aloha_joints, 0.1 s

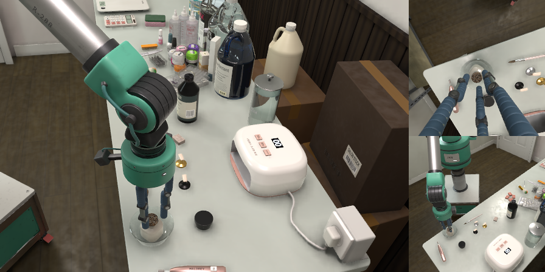R joints -5 47 23 58 0 51 -61, 927 73 78, 0 0 -100, -91 41 0, 38. Torso joints 98. Camera 1222 -340 746, -31 69 -66, 89 46 6
[-0.082, 0.824, 0.409, 1.021, -0.003, 0.890, -1.069, 0.30, 0.098]

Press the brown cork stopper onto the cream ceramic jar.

[-0.082, 0.830, 0.410, 1.018, -0.003, 0.885, -1.069, 0.30, 0.098]
